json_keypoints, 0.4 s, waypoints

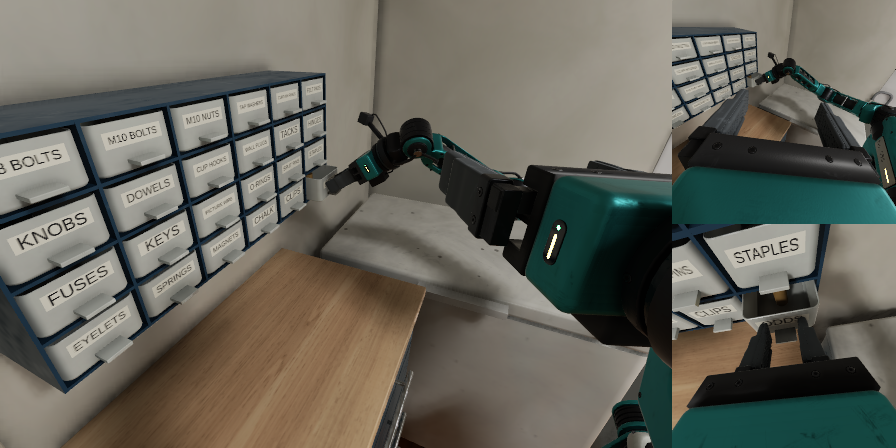R 686 -230 262, 82 0 -58, 0 -100 0, 38. L 352 178 470, 43 -90 -11, -90 -43 -7, 94. Camera 380 435 556, 37 -79 -48, -91 -42 0
{"right": {"points": [587.9, -229.8, 331.8, 685.7, -200.5, 262.4, 685.8, -258.8, 262.4]}, "left": {"points": [300.4, 285.5, 482.7, 300.6, 153.7, 465.7, 403.5, 202.2, 473.5]}}

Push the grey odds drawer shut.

{"right": {"points": [625.8, -229.4, 331.8, 723.9, -200.1, 262.8, 724.0, -258.4, 262.8]}, "left": {"points": [300.5, 285.6, 482.6, 300.7, 153.8, 465.7, 403.6, 202.2, 473.5]}}
